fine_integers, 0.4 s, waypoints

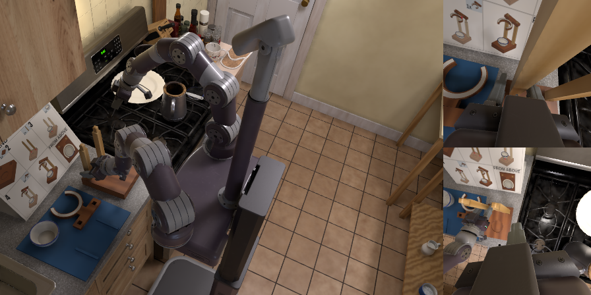R 525 -213 1236, 38 16 -91, 41 -91 1, 0. L 559 -24 1005, 79 2 -61, 7 -100 6, 44. Base. Camera -174 718 2355, 16 -63 -76, -91 -39 13
52523,-21278,123589,-29278,-6218,-6352,0,55881,-2426,100546,27945,1420,13735,4437,0,0,0

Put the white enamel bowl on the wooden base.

52486,-21378,123563,-29273,-6212,-6362,0,51404,-1929,102355,28313,885,12693,4437,14,-14,-3
